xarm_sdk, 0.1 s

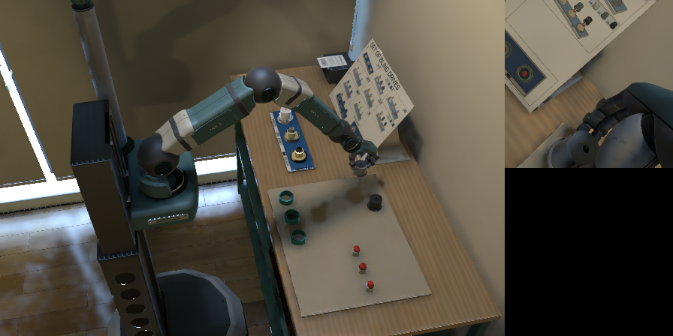R 722 119 101, 0 0 -100, 99 16 0, 35, tips 16 20 124, 24 70 125, 6 69 125. Base. Camera 119 -1072 1434, 13 68 -72, 98 -20 -1
arm.set_servo_cartesian([721.9, 119.5, 101.2, 179.7, 0.0, 99.0])
arm.set_gripper_position(308)
arm.move_thumb(15.6, 19.7, 124.3)
arm.move_index(24.0, 69.6, 125.3)
arm.move_middle(6.2, 69.4, 125.0)
base.move(0.0, 0.0, 0.0)

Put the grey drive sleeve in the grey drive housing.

arm.set_servo_cartesian([694.6, 164.4, 118.1, 179.7, 0.0, 103.0])
arm.set_gripper_position(180)
arm.move_thumb(16.2, 33.3, 121.6)
arm.move_index(23.0, 62.3, 123.6)
arm.move_middle(6.0, 62.1, 122.6)
